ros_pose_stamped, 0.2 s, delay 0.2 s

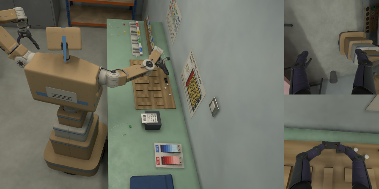R 502 -657 80, 17 -59 -79, -96 -28 0, 37, tips 0 -27 146, 0 27 147. L 290 413 234, 0 0 -100, 0 -100 0, 126, tips 0 75 146, 0 -74 147. Base. Camera -938 -458 1528, 62 -2 -79, 16 -98 15
right_pose: {position: {x: 0.5024, y: -0.6572, z: 0.0800}, orientation: {x: 0.758, y: -0.566, z: 0.259, w: 0.194}}
right_gripper: {position: 0.0368}
right_thumb: {thumb_x: 0.0000, thumb_y: -0.0268, thumb_z: 0.1462}
right_index: {index_x: 0.0000, index_y: 0.0266, index_z: 0.1471}
left_pose: {position: {x: 0.2899, y: 0.4132, z: 0.2344}, orientation: {x: 1.000, y: 0.000, z: -0.001, w: 0.000}}
left_gripper: {position: 0.1261}
left_thumb: {thumb_x: 0.0000, thumb_y: 0.0745, thumb_z: 0.1460}
left_index: {index_x: 0.0000, index_y: -0.0741, index_z: 0.1465}
base: {forward: 0.0000, left: 0.0000, turn_left: 0.000}

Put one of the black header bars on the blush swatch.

right_pose: {position: {x: 0.4840, y: -0.6612, z: 0.0807}, orientation: {x: 0.758, y: -0.566, z: 0.259, w: 0.194}}
right_gripper: {position: 0.0220}
right_thumb: {thumb_x: 0.0000, thumb_y: 0.0010, thumb_z: 0.1353}
right_index: {index_x: 0.0000, index_y: -0.0124, index_z: 0.1281}
left_pose: {position: {x: 0.2898, y: 0.4132, z: 0.2344}, orientation: {x: 1.000, y: 0.000, z: -0.001, w: 0.000}}
base: {forward: 0.0001, left: 0.0003, turn_left: 0.000}
